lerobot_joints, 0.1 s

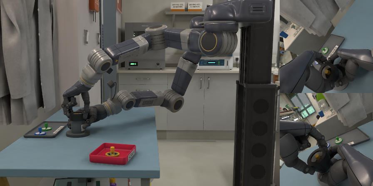R joints 6 26 -51 77 -8 -26 104, 582 119 36, 30 86 -42, 94 -33 0, 42, tips 15 17 124, 24 74 125, 7 76 125, -10 43 56, -22 42 51. L joints -46 93 106 87 -56 -62 -80, 582 122 78, 0 0 -100, -91 42 0, 50, tips 15 -14 124, 23 -80 125, 5 -79 125, -10 -43 56, -22 -42 51. Torso joints 579. Base. Camera 321 1344 331, 2 -99 -14, -100 -2 0
{"right_j1.pos": 5.6, "right_j2.pos": 26.1, "right_j3.pos": -51.1, "right_j4.pos": 76.5, "right_j5.pos": -7.7, "right_j6.pos": -26.2, "right_j7.pos": 103.9, "right_grip.pos": 44, "right_thumb_x.pos": 15.2, "right_thumb_y.pos": 17.4, "right_thumb_z.pos": 124.2, "right_index_x.pos": 23.5, "right_index_y.pos": 74.0, "right_index_z.pos": 125.3, "right_middle_x.pos": 6.8, "right_middle_y.pos": 75.8, "right_middle_z.pos": 125.3, "right_ring_x.pos": -10.5, "right_ring_y.pos": 43.3, "right_ring_z.pos": 55.6, "right_little_x.pos": -21.9, "right_little_y.pos": 41.6, "right_little_z.pos": 50.9, "left_j1.pos": -45.7, "left_j2.pos": 92.9, "left_j3.pos": 106.3, "left_j4.pos": 86.7, "left_j5.pos": -55.8, "left_j6.pos": -62.2, "left_j7.pos": -80.0, "left_grip.pos": 52, "left_thumb_x.pos": 14.8, "left_thumb_y.pos": -14.4, "left_thumb_z.pos": 124.3, "left_index_x.pos": 23.0, "left_index_y.pos": -79.9, "left_index_z.pos": 125.3, "left_middle_x.pos": 4.8, "left_middle_y.pos": -79.2, "left_middle_z.pos": 124.9, "left_ring_x.pos": -9.7, "left_ring_y.pos": -43.2, "left_ring_z.pos": 55.8, "left_little_x.pos": -22.0, "left_little_y.pos": -41.7, "left_little_z.pos": 51.3, "t1.pos": 579.1, "forward.pos": 0.0, "left.pos": 0.0, "turn_left.pos": 0.0}

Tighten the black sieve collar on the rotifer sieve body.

{"right_j1.pos": 5.6, "right_j2.pos": 26.4, "right_j3.pos": -51.3, "right_j4.pos": 76.8, "right_j5.pos": -7.2, "right_j6.pos": -26.8, "right_j7.pos": 103.7, "right_grip.pos": 29, "right_thumb_x.pos": 18.7, "right_thumb_y.pos": 62.4, "right_thumb_z.pos": 107.2, "right_index_x.pos": 20.9, "right_index_y.pos": 49.2, "right_index_z.pos": 118.1, "right_middle_x.pos": 5.6, "right_middle_y.pos": 51.9, "right_middle_z.pos": 116.9, "right_ring_x.pos": -10.7, "right_ring_y.pos": 43.7, "right_ring_z.pos": 55.2, "right_little_x.pos": -21.3, "right_little_y.pos": 41.4, "right_little_z.pos": 51.4, "left_j1.pos": -39.4, "left_j2.pos": 92.9, "left_j3.pos": 105.7, "left_j4.pos": 81.2, "left_j5.pos": -57.0, "left_j6.pos": -73.8, "left_j7.pos": -93.8, "left_grip.pos": 37, "left_thumb_x.pos": 18.4, "left_thumb_y.pos": -60.4, "left_thumb_z.pos": 107.5, "left_index_x.pos": 21.2, "left_index_y.pos": -54.1, "left_index_z.pos": 119.4, "left_middle_x.pos": 5.2, "left_middle_y.pos": -54.9, "left_middle_z.pos": 117.0, "left_ring_x.pos": -9.8, "left_ring_y.pos": -42.6, "left_ring_z.pos": 56.0, "left_little_x.pos": -21.3, "left_little_y.pos": -40.8, "left_little_z.pos": 52.1, "t1.pos": 575.0, "forward.pos": -0.1, "left.pos": 0.1, "turn_left.pos": 0.0}
